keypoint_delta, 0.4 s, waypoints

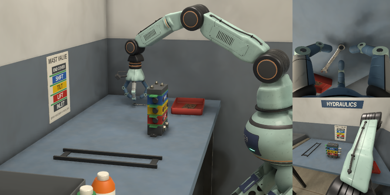R -53 473 2084, 0 100 0, 10 0 99, 47, tips 0 -33 133, 26 15 132, -27 16 133. Base. Camera 505, 0 22 98, 100 0 0

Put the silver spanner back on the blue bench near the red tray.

R523413487500500504499500495t500501500i501500500m500500500 B500500500
